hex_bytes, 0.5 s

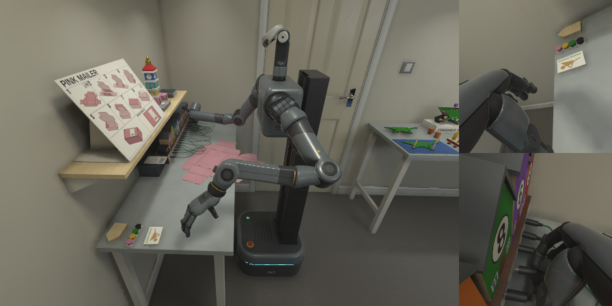R -313 720 1654, -39 92 1, 24 9 97, 0, tips 15 34 108, 24 53 110, 6 45 63, -14 43 56. L -105 624 568, 1 100 -1, 89 0 46, 96, tips 17 13 122, 29 -106 123, 6 -107 125, -18 -107 121. Base. Camera 743, 0 51 86, 100 0 0

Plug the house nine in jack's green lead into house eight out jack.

86F7868027FD881808FE780C8417D98007C07CD8008008008008008008008008008008008000008008008008008008008008008008008008008008007FA
